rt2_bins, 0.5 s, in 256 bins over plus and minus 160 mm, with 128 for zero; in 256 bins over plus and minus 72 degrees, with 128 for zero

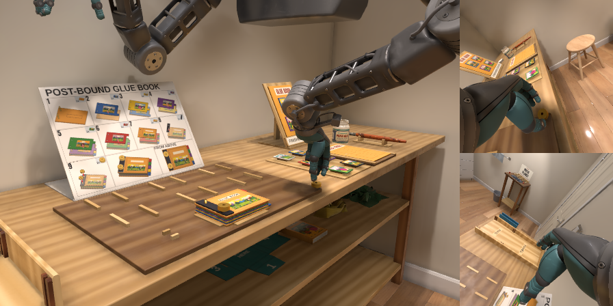R 506 -214 432, 0 0 -100, 100 0 0, 96, tips 15 -12 123, 21 106 124, 4 106 125, -13 107 122. L 60 133 49, 0 0 -100, 98 22 0, 37, tips 15 -21 124, 24 -73 125, 7 -73 125, -10 -40 66. Base. Camera 883 596 333, -71 -67 -24, -69 73 0

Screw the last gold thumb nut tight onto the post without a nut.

0 128 128 128 128 128 128 0 128 128 128 128 128 128 128 128 128 128 128 128 128 128 111 128 128 141 157 128 128 128 128 128 128 128 128 128 128 128 128 128 128 128
